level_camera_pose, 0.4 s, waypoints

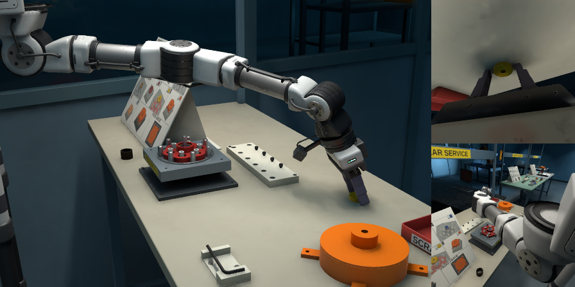R 292 475 1016, 37 93 4, -11 0 99, 53. Base. Camera 490, -1 33 94, 100 3 0
R573619504537593504489500599053 B500500500

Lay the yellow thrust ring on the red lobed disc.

R573619504537593504489500599030
